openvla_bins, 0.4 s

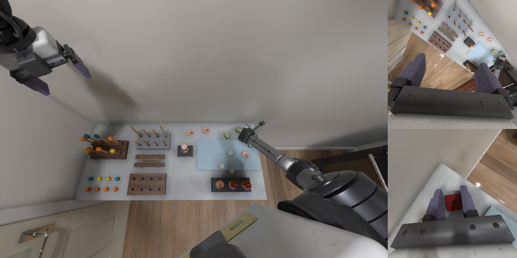R 387 10 965, 48 -16 86, 69 67 -26, 31. L -333 -129 360, 0 36 93, 86 -47 18, 94. Base. Head -30 69. Camera 925, 0 -36 -93

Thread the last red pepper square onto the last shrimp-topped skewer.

109 138 82 128 125 120 78 128 128 128 128 128 128 255 128 128 128 128 128
